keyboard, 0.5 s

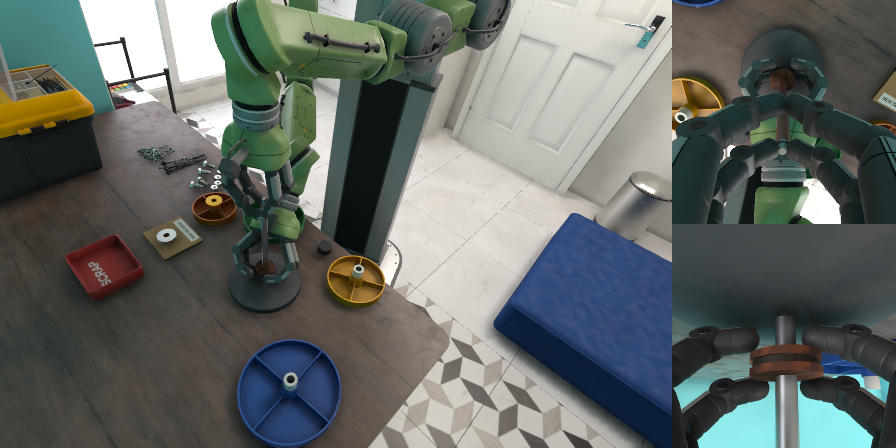R -78 595 434, -20 71 -68, 96 0 -28, 25, tips 19 -22 130, 18 19 131, -18 18 131, -18 -18 130. L -77 396 438, 0 100 0, -95 -1 30, 0, tips 18 7 146, 18 -6 146, -18 -11 146, -18 9 146. Base. Camera 632, 9 69 71, 99 -12 0

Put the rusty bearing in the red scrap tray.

R> x18 thumb 0 6 0 middle 0 -1 0 ring 0 0 1
